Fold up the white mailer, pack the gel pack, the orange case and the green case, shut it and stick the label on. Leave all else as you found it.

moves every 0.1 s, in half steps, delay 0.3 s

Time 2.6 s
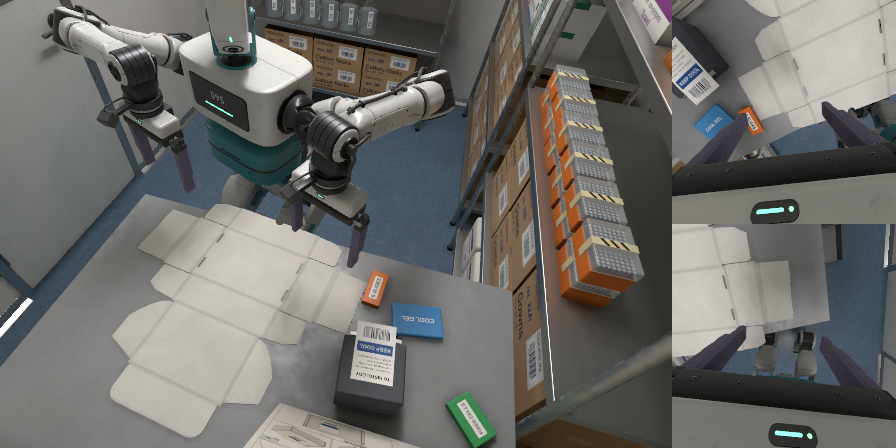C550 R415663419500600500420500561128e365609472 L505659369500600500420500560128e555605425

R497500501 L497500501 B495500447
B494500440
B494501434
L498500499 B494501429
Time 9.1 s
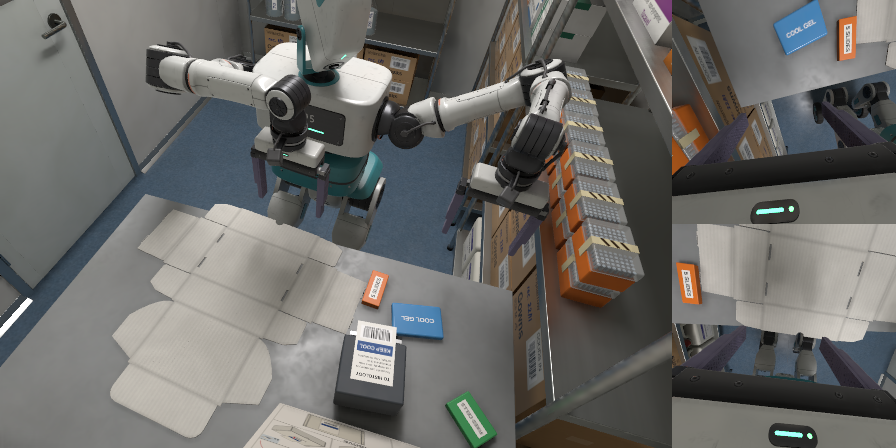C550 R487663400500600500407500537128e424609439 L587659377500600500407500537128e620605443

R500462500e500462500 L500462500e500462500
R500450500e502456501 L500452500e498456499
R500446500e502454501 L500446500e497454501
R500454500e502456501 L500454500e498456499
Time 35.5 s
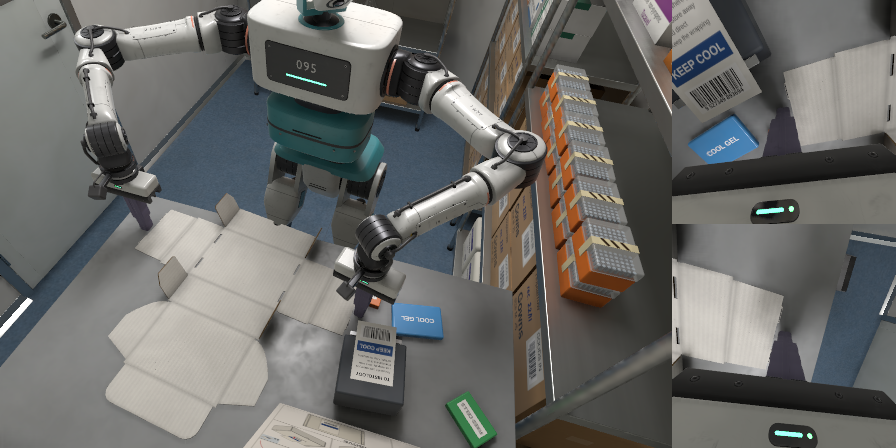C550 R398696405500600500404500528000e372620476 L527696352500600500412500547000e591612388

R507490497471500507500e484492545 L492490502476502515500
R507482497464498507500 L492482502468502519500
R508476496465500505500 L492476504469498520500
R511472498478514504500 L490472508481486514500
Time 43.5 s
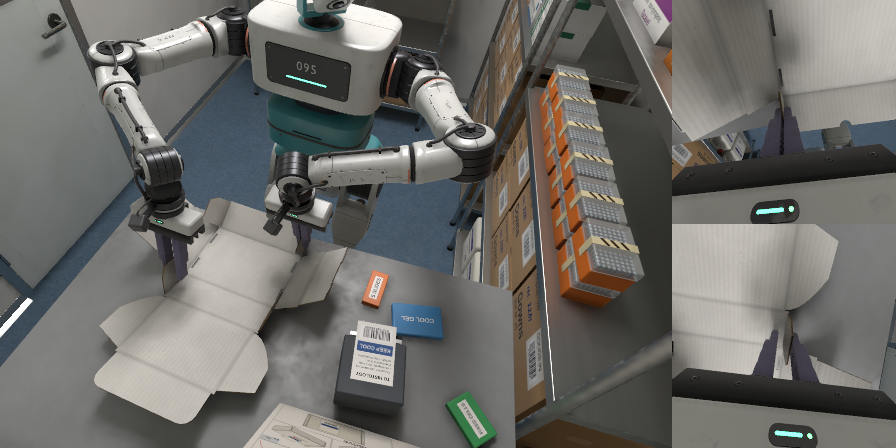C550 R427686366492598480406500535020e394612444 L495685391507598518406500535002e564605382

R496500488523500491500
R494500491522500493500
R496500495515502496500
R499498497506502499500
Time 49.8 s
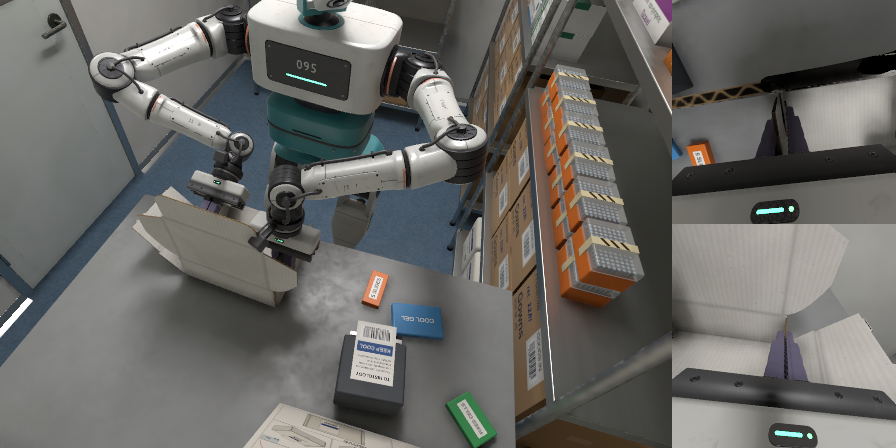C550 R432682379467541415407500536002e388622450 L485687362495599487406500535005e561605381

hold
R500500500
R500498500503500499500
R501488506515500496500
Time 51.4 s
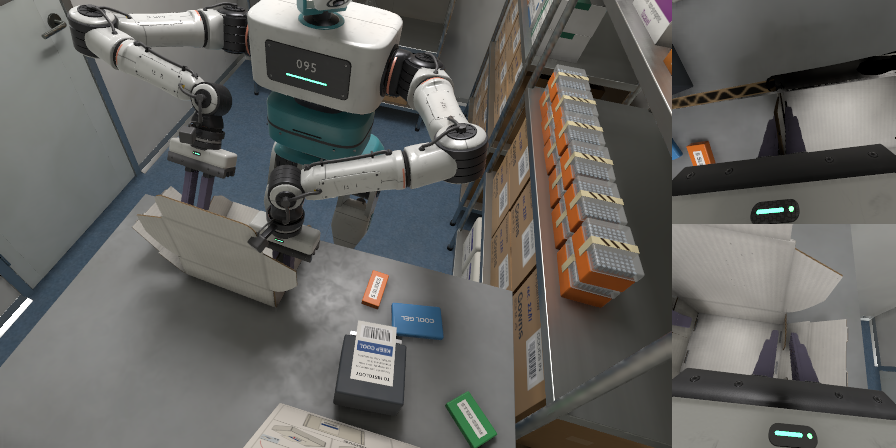C550 R435668387481585451406500535020e383601457 L485687362495599487406500535005e561605381

R481468540511468509512
R478472540511468509500
R474476543511468509528
R471484543511468509500
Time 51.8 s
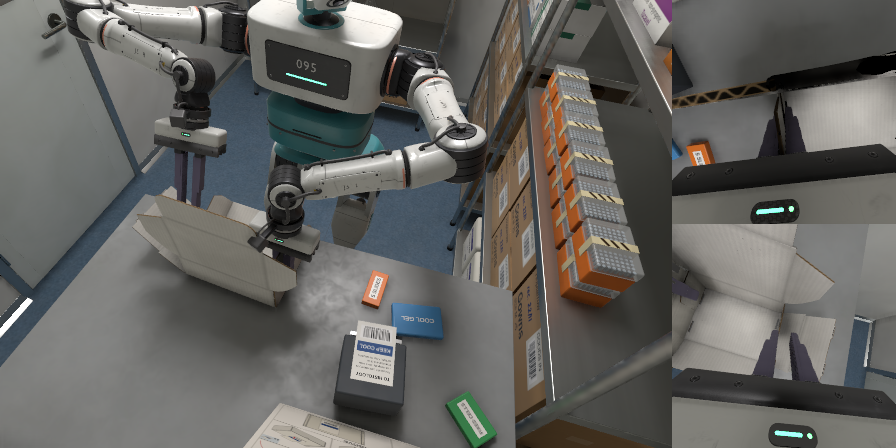C550 R432661394488590458401494516020e380597465 L485687362495599487406500535005e561605381

R470492545511468509540
R468500544512468508528
R465506542512468508522
R465514542511468509500
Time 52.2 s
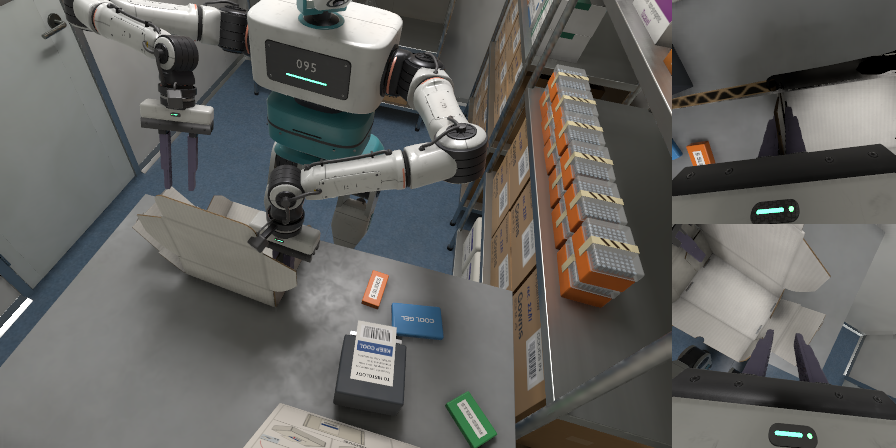C550 R427656403491592462401487491047e375596475 L485687362495599487406500535005e561605381

R469520542511468509516e488510547
R476530537511468509500
R480538530511468509516
R487548523511468509500
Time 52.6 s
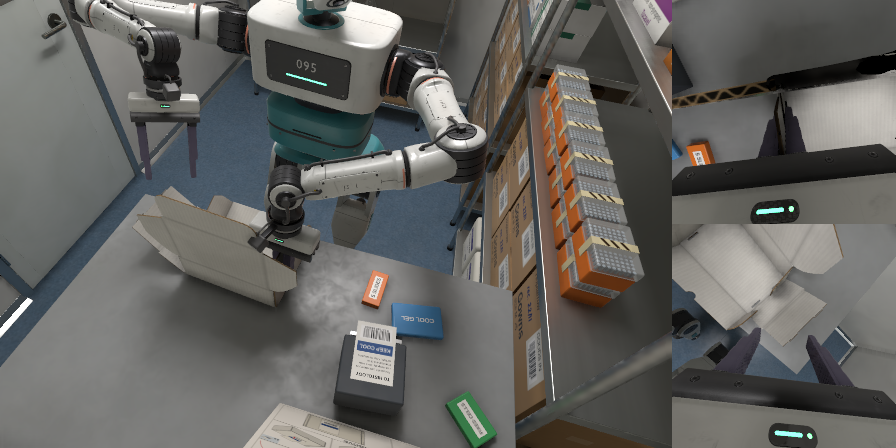C550 R419658413494595468407483466089e371599486 L485687362495599487406500535005e561605381

R496552514511468509515
R501554510512468508500
R503554509510468507500
R503554509509468508500
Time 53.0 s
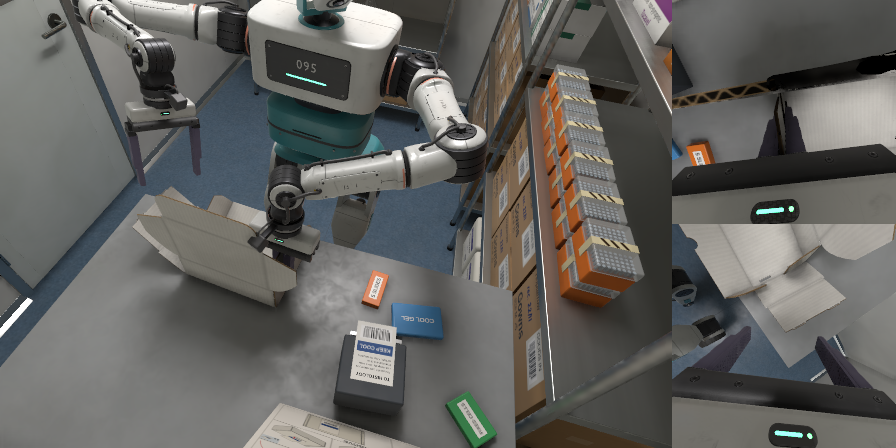C550 R416667419495596474420481443121e369603492 L485687362495599487406500535005e561605381

R503556509509468508500
R503560507507472507500
R503560507507478504500e501514484
R501538506505486503500
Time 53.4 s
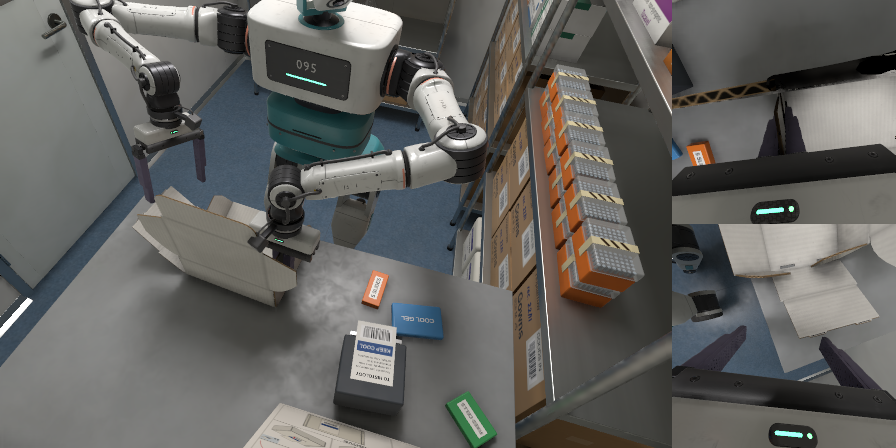C550 R416679421495598480438481424127e369606490 L485687362495599487406500535005e561605381

hold
hold
hold
hold
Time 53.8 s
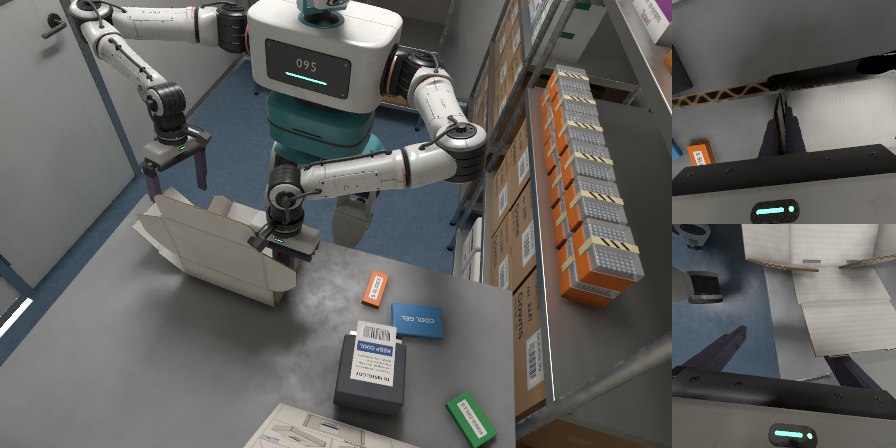C550 R417689422494599484450483415127e369609486 L485687362495599487406500535005e561604381

hold
R533498491494506501500
R564496480490512501500
R576494476487514501500
R576494476486514500500e528492425
R575494478486514500500e535490422
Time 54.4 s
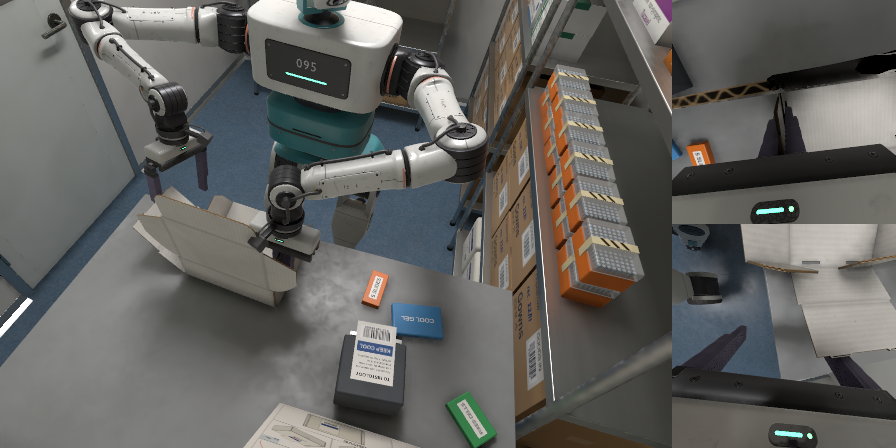C550 R419689421493598482448482416127e370609484 L485687362495599487406500535005e561605381

R569494476488514499500
R539494473492508502500
R507496471494502501500
R492488473
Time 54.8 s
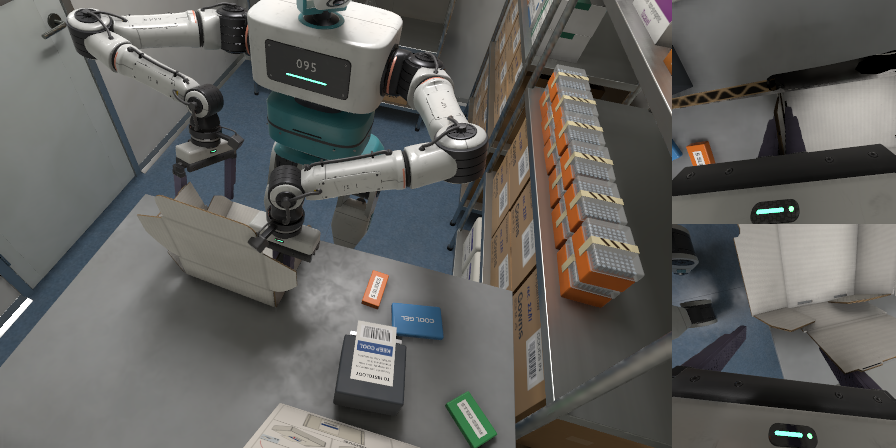C550 R436687416490596474440473425127e376608467 L485687362495599487406500535005e561605381

R492478476
R492468468
R492466461498500499485
R494468462497500501500
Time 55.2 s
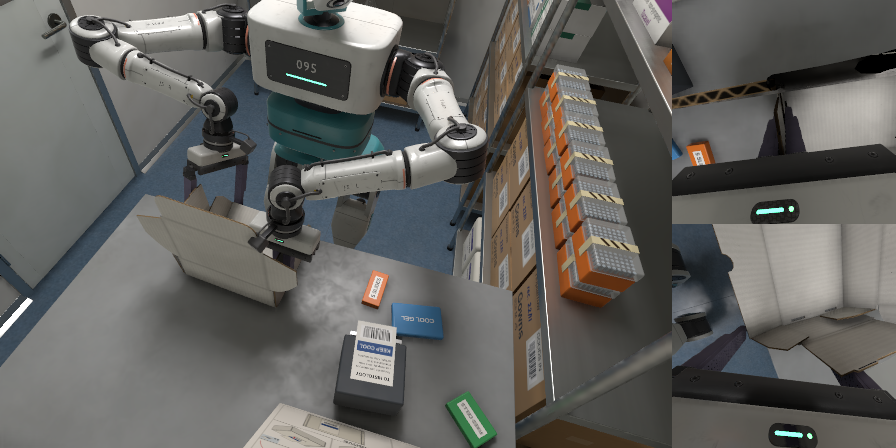C550 R440686411489595470437470428128e380608461 L485687362495599487406500535005e561605381

R498474467494502501468
R500480471491502503500
R503486473487500506488
R511490481488496507500
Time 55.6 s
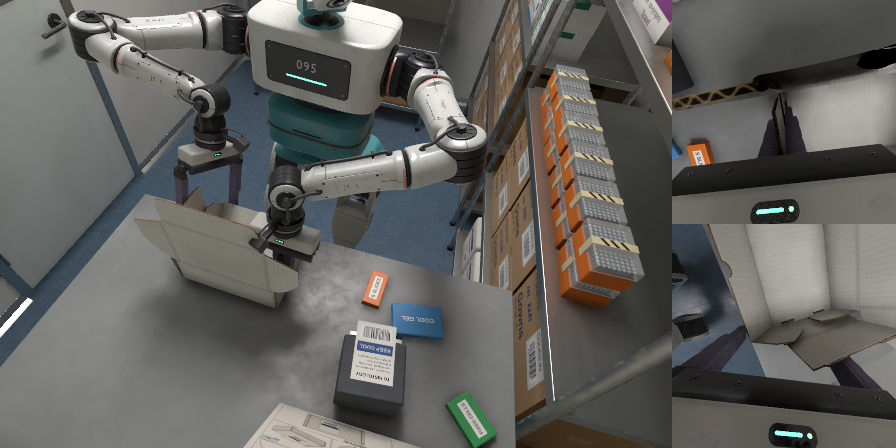C550 R438679404489595470438470428123e381605460 L485687362495599487406500534005e561605381

R517496489492490504493
R520498492494486506500
R524500492497482508493
R529498488499476509500
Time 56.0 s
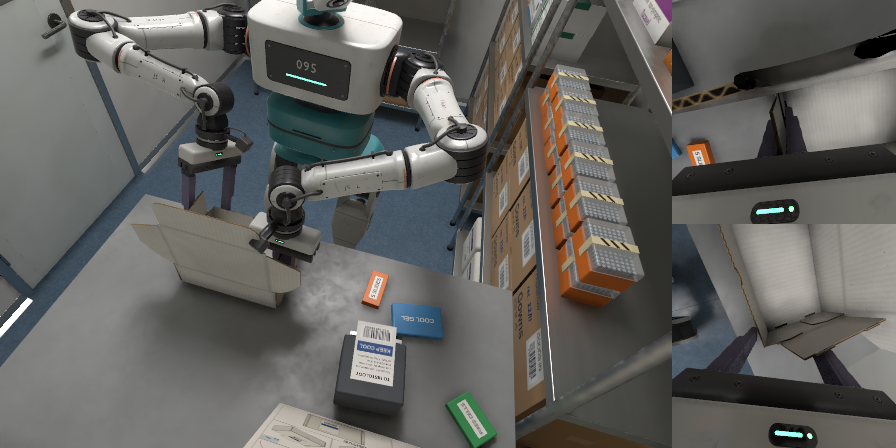C550 R439677400486592464440463429091e383603458 L485687362495599487406500533006e561605381

R531502490501474510493e520488477
R530508491503472509500
R531514490507474507496
R526522491508482503500
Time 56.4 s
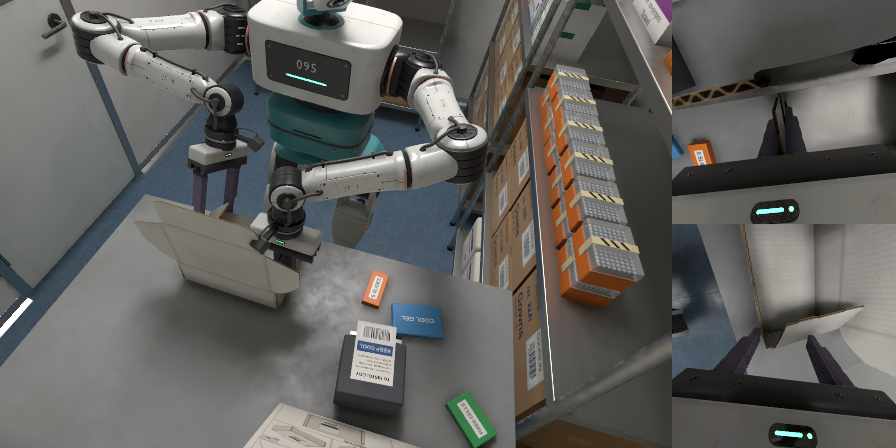C550 R443676398485591461451459423079e386603454 L485687361496599487406500533005e561605381

R520532492507490500500
R512542496506496499500
R507546497503496499512
R499536504502484504500
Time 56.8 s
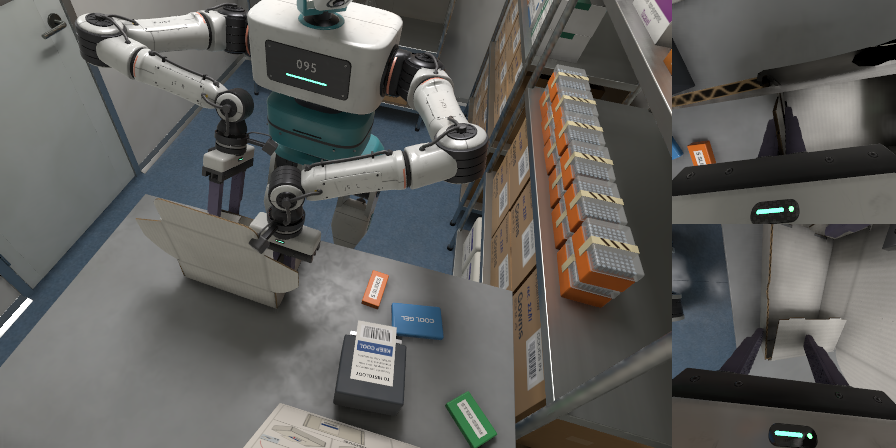C550 R449678397486592463466460415070e390602449 L485687362496599487406500534005e561605381

R495524511506472509519
R488514514507466512500
R484506509506464513504e489486512
R483504511506464513500
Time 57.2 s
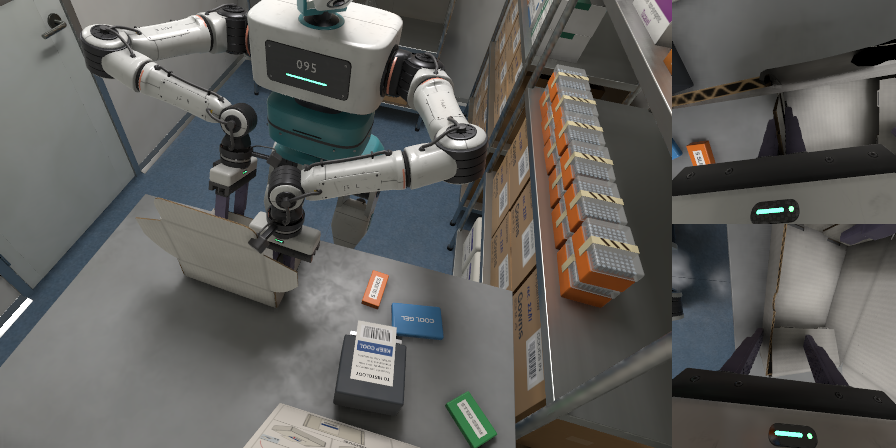C550 R451686396487592464473462412073e392606447 L485687362495599487406500535005e561605381

R483502508506466513500
R481502507507466514500
R480500501507466514500
R481498499506466513500
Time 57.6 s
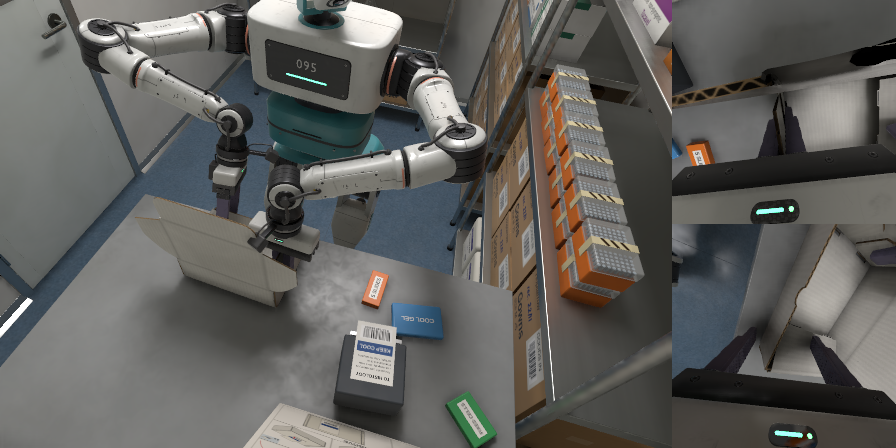C550 R448687398487592464501464407094e390604449 L485687362495599487406500535005e560605381

R482498495506468513500
R483498493506468513497
R485496490506466513493
R486494488506466513500
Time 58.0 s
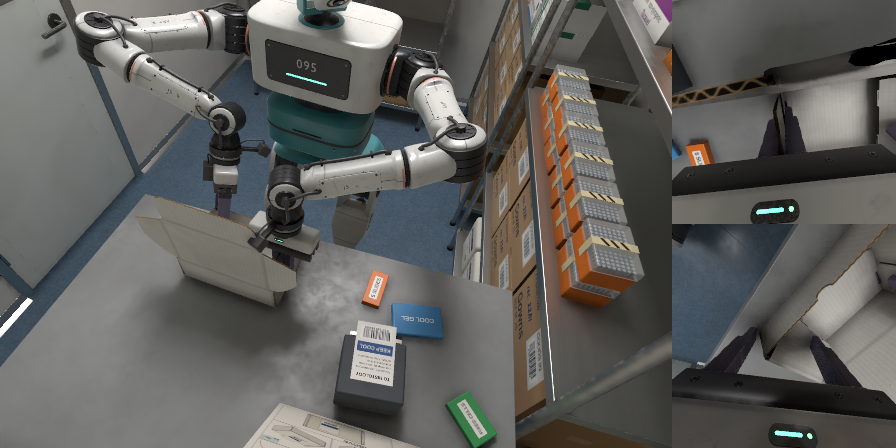C550 R444687399487593464529469409094e388602452 L485687362495599487406500535005e561605381

R489494488506466513485
R491496489506466513500
R493496486506466513492e506484499
R495494482504466515500
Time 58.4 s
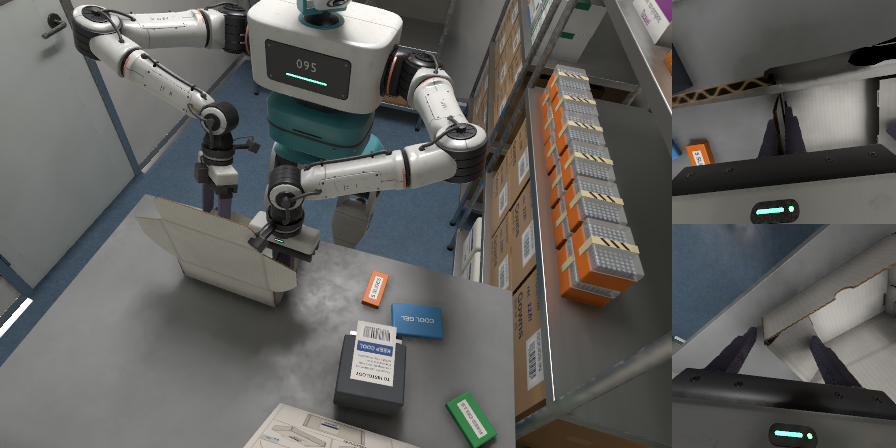C550 R441686397488593464554476419087e387599454 L485687362495599487406500535005e561605381

R497494483504466515493
R498496484506466513500
R500496486506466513493
R502496487504466515500
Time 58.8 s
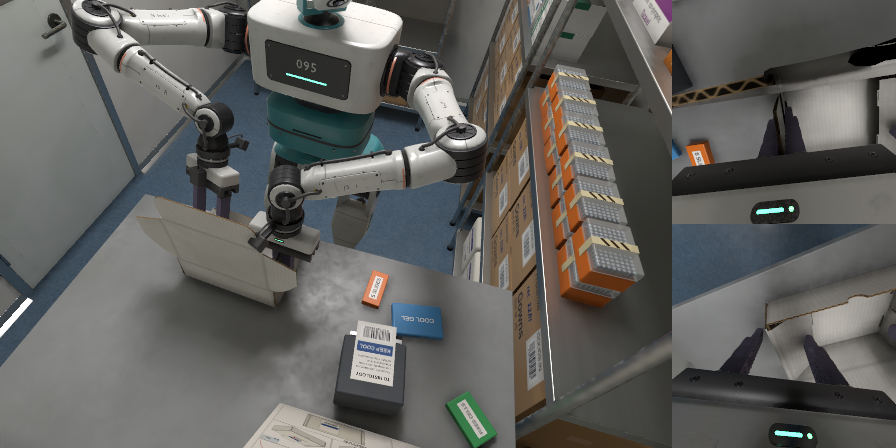C550 R440685394488593465573484433071e387597454 L485687362495599487406500535005e561605381

R502498487503468514496
R504514491502480508500
R506528494501494503492
R504530498
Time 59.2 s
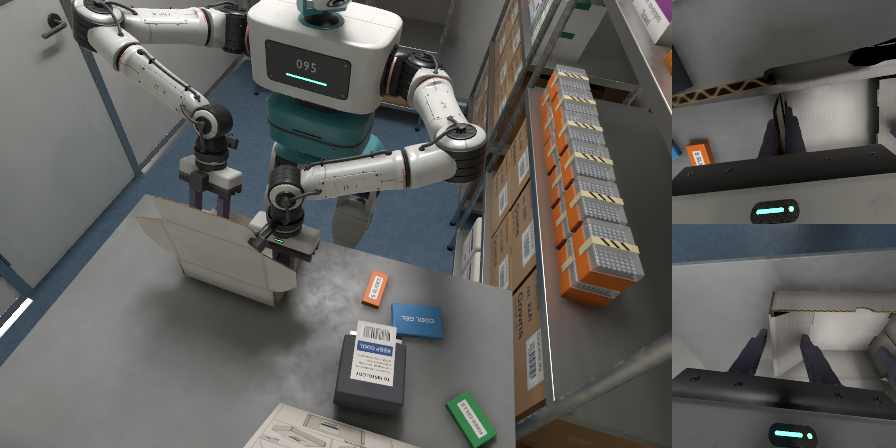C550 R440683391487593465590496457057e389595452 L485687362495599487406500535005e561605381

R498524503500500500489
R492516504
R492512504501502498490
R489508505501502498490
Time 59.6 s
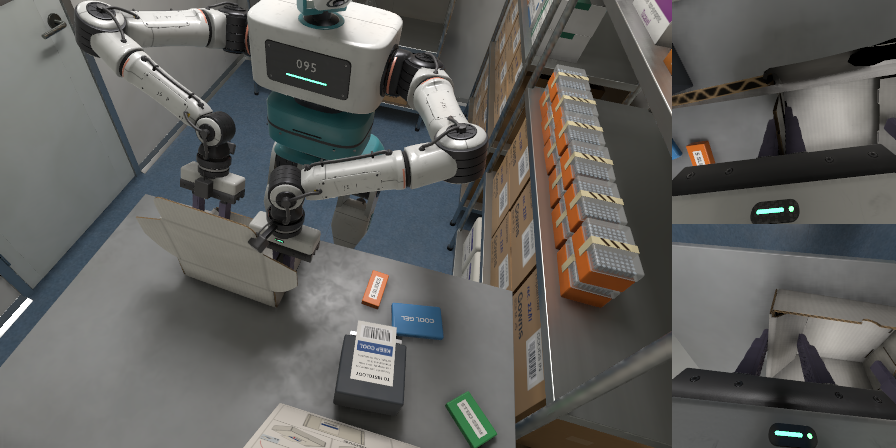C550 R440687389487593465594500466047e390597450 L485687362495599487406500535005e561605381

R492504504500500500490
R488500504500500500490e493492510
R485496504500500500490
R487494506501502503490
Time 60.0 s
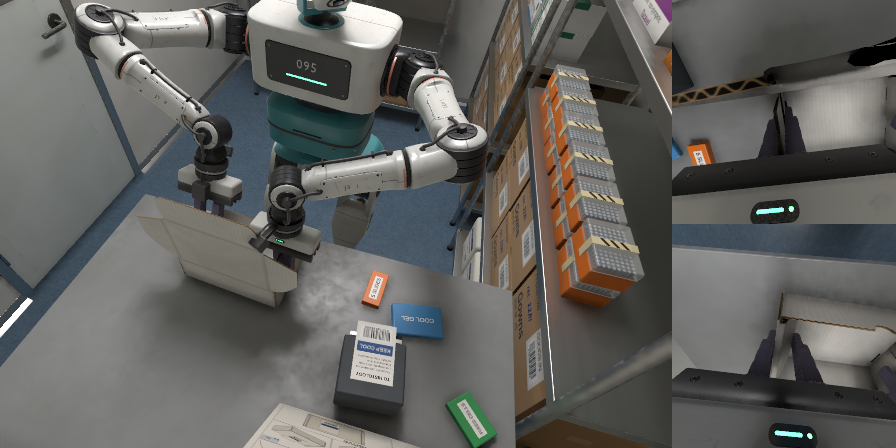C550 R438689390487593465594500466027e389598452 L485687362495599487406500535005e561605381

R492496504502502504490
R493498503502500504490
R494498501501500503490
R496500502501502503491
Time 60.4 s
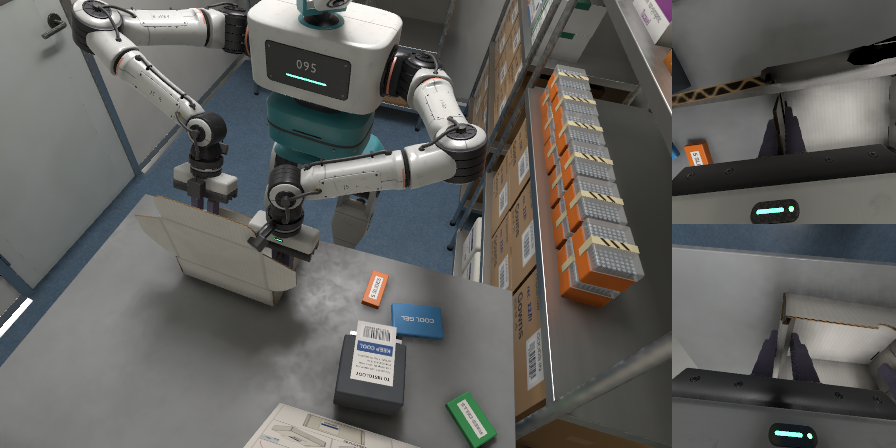C550 R437689391489593464594498466021e387597454 L484687363494599487406499535005e561605381

R496500502501502503492
R496500502501500503492
R497500501501500503493
R499500502501500503494
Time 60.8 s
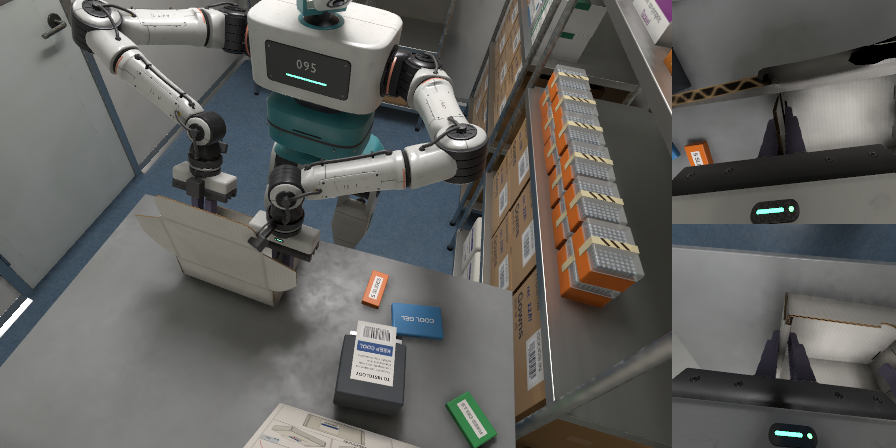C550 R436688391488593465594499466016e387597454 L484687362494599487406499535005e561605381

R499500502501500503494
R500496500502500501495
R500492500500500500495
R500492500499500502495
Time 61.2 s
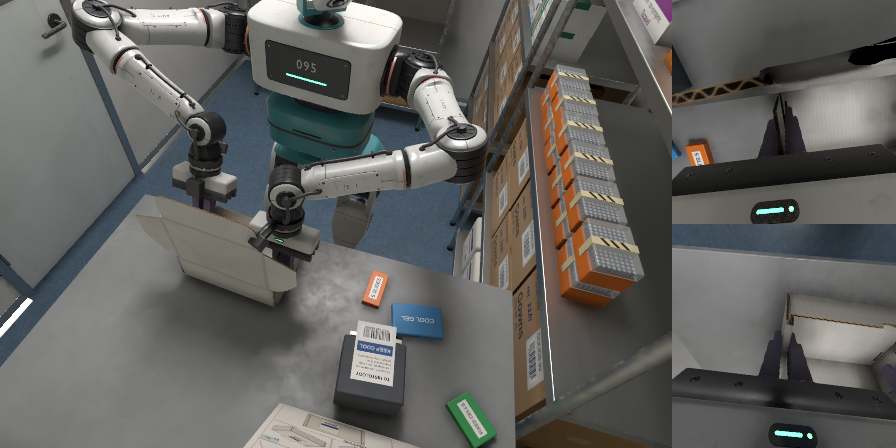C550 R436688391488593465594499466009e387597454 L484687362495599487406500535005e561605381

hold
R501498498498500499500
R500498500
hold
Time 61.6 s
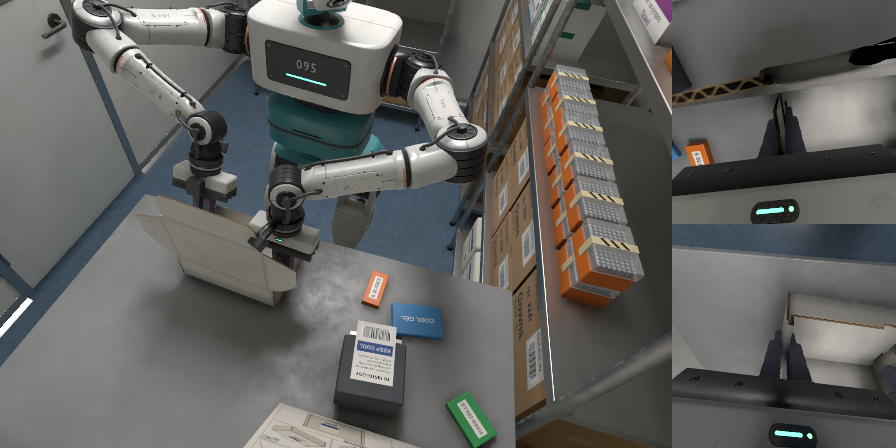C550 R436688391486593465594501465009e388596454 L484687362494599487406499535005e561605381

hold
R500506500499500497504
R500514500
R499522502
R499524502
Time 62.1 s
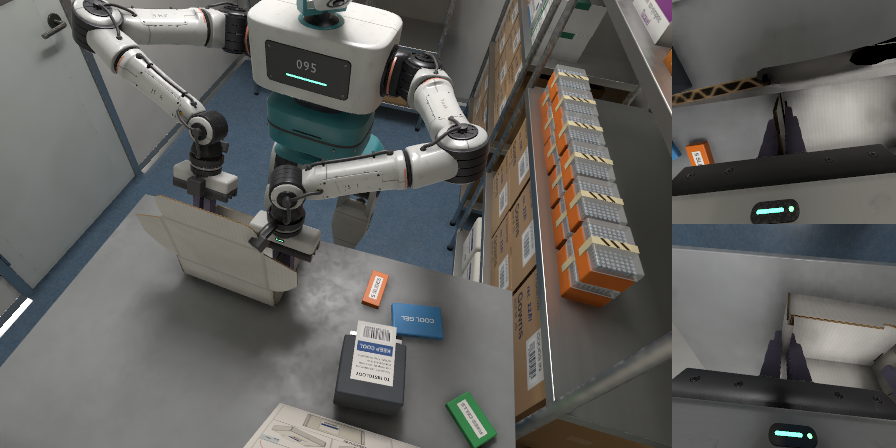C550 R436687391486593465594501465009e388596453 L484687362494599487406499535005e561605381

R499526502
R499524502
R499520502502502501504
hold
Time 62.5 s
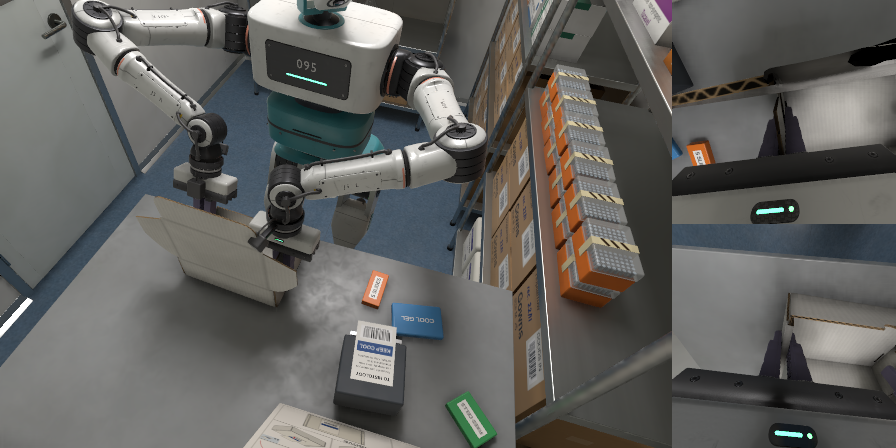C550 R436689391487593464594500466009e387598454 L485687362495599487406500535005e561605381

hold
hold
hold
R498504503503500499490
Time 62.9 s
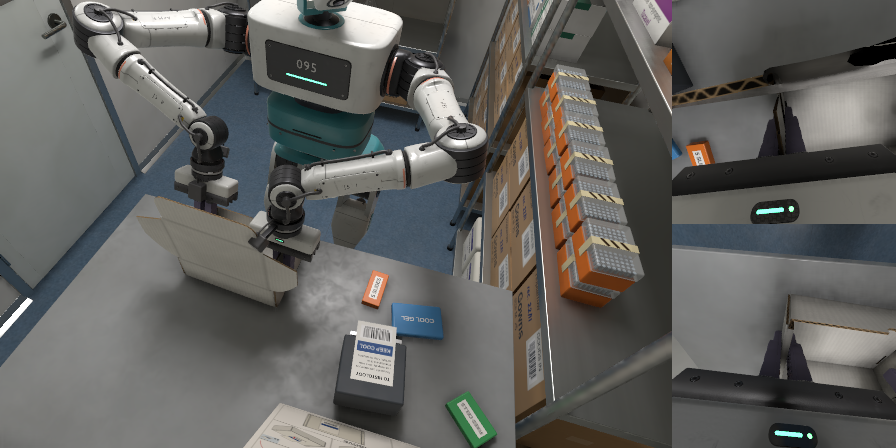C550 R436691391487592464594500466009e388598453 L485687362495599487406500535005e561605381

R498498503
R499496502
hold
R502510501
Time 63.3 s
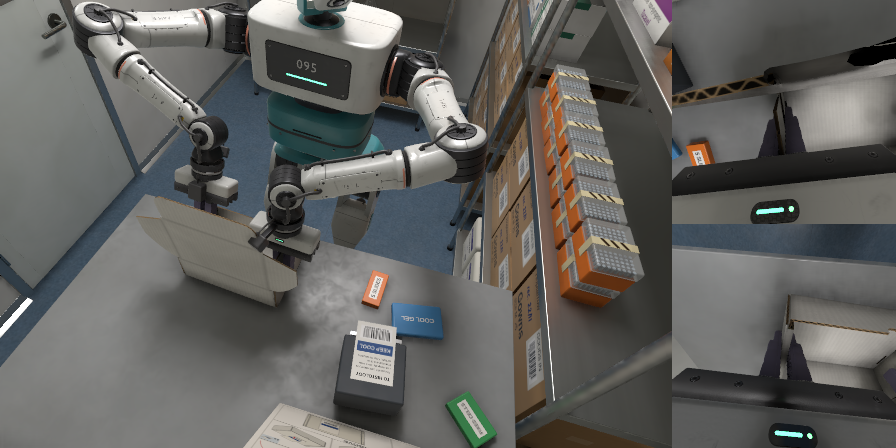C550 R436691391487592464594500465009e387598453 L485687362495599487406500535005e561605381

R500524500500500500500
R499530502
R498540503
R498540503
